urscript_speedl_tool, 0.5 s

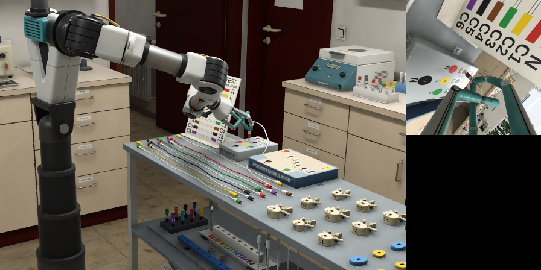R 185 679 2375, 65 61 45, 45 -79 42, 33, tips 0 53 154, 7 4 198, -7 3 198. Base. Camera 763, 0 28 96, 100 -2 0

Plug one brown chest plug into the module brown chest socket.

speedl(in_tool([0.002, -0.017, 0.007, 0.00, 0.00, 0.00]), a=5)
rq_move(226)
set_thumb([0.000, 0.000, 0.000])
set_index([0.000, 0.000, 0.000])
set_middle([0.000, 0.000, 0.000])
set_base([0.000, 0.000, 0.000])
